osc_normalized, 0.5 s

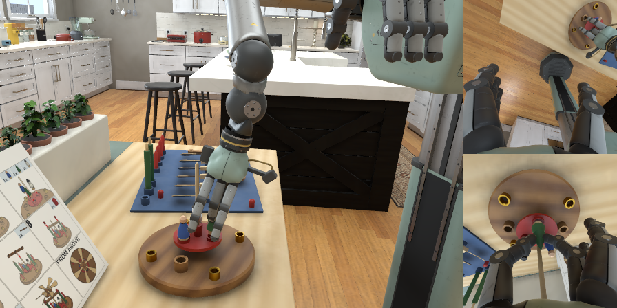R 522 23 122, 23 -4 -97, 46 88 8, 7, tips 0 -14 143, 23 78 145, 0 11 145, -23 77 145. L 418 301 478, 0 0 -100, 0 -100 0, 126, tips 0 76 145, 23 -74 147, 0 -74 147, -23 -74 147. Base. Camera 683 680 493, -26 -90 -34, -96 27 3

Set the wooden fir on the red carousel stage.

[0.002, 0.009, -0.026, 0.016, -0.006, 0.000, 1.00, 0.000, 0.000, 0.000, 0.000, 0.000, 0.000, 0.000, 0.000, 0.000, 0.000, 0.000, 0.000, 0.000, 0.000, 0.000, 0.000, 0.000, 0.000, -1.00, 0.000, 0.000, 0.000, 0.000, 0.000, 0.000, 0.000, 0.000, 0.000, 0.000, 0.000, 0.000, 0.000, 0.000, 0.000]
